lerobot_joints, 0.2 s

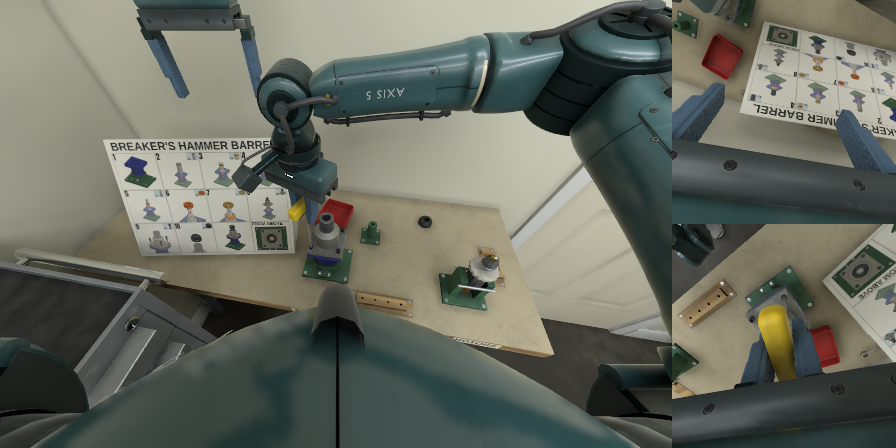R joints 104 5 -98 93 -76 82 -64, 397 58 227, 1 1 -100, 51 86 1, 17. L joints 130 30 -113 77 -57 97 -138, 499 184 407, 0 0 -100, 0 100 0, 110. Torso joints 401. Base. Head 0 50. Camera 106 0 544, 64 0 -77, 0 -100 0
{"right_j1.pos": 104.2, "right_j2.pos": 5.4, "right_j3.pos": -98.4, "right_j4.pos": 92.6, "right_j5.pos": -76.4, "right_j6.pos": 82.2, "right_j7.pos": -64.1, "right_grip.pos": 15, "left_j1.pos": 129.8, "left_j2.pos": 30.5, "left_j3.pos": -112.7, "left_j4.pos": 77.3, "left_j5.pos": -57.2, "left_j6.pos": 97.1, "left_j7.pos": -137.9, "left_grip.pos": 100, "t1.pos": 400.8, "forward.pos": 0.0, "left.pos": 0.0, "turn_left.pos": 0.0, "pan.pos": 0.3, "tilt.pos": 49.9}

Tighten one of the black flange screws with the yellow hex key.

{"right_j1.pos": 105.5, "right_j2.pos": 5.0, "right_j3.pos": -100.1, "right_j4.pos": 92.6, "right_j5.pos": -75.2, "right_j6.pos": 80.8, "right_j7.pos": -35.9, "right_grip.pos": 0, "left_j1.pos": 129.8, "left_j2.pos": 30.4, "left_j3.pos": -112.7, "left_j4.pos": 77.2, "left_j5.pos": -57.2, "left_j6.pos": 97.1, "left_j7.pos": -138.0, "left_grip.pos": 100, "t1.pos": 400.6, "forward.pos": 0.0, "left.pos": 0.0, "turn_left.pos": 0.0, "pan.pos": 0.2, "tilt.pos": 49.8}
